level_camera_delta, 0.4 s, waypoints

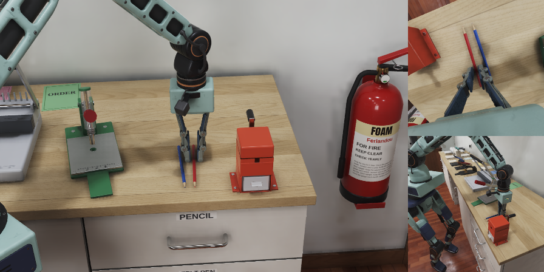R -35 781 1160, 0 100 1, -100 0 -3, 16. Camera 804, -1 54 84, 100 1 0

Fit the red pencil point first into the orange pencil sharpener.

R500504500500500500492
